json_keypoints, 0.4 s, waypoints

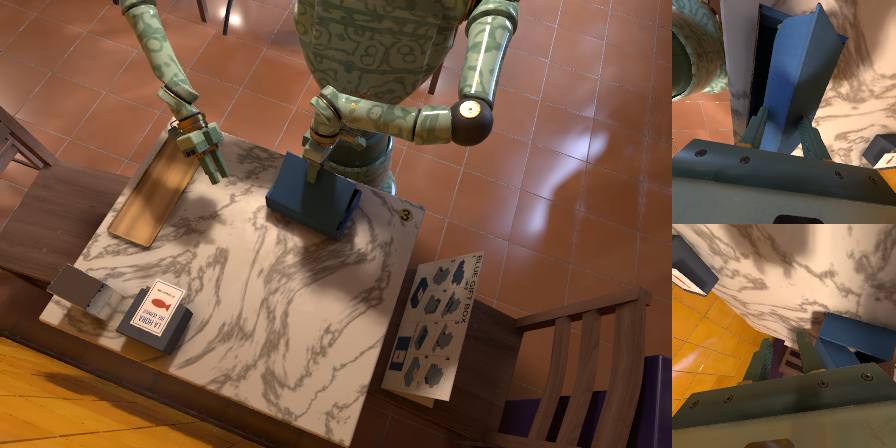R 445 -311 886, 59 52 -62, -80 24 -56, 34. L 384 -78 889, 20 -7 -98, 93 -29 21, 43. Base. Camera 943 -21 1857, -40 1 -92, -16 98 8
{"right": {"points": [374.2, -373.2, 960.6, 466.5, -317.7, 901.2, 423.4, -304.7, 871.0]}, "left": {"points": [359.5, -70.2, 1006.2, 413.2, -87.5, 895.6, 354.5, -69.5, 882.2]}, "base": [0.0, 0.0, 0.000]}

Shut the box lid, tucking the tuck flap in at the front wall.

{"right": {"points": [451.8, -372.2, 953.3, 556.7, -336.2, 900.8, 522.3, -325.4, 864.4]}, "left": {"points": [312.3, -53.6, 960.4, 394.3, -79.3, 871.0, 342.3, -64.0, 840.6]}, "base": [0.0, 0.1, 0.000]}
